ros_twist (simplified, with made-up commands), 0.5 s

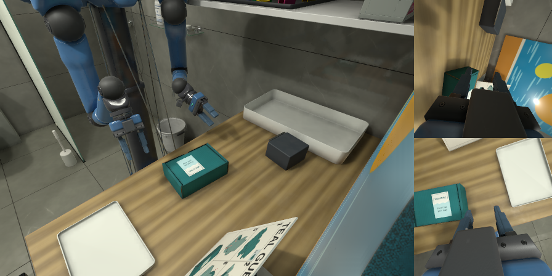R 442 -200 180, 50 -3 -87, -6 -100 0, 50. L 413 159 153, 90 13 -42, 41 6 91, 50. Base. Camera 1010 -358 668, -61 50 -62, 63 77 0

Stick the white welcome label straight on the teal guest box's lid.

finished: true
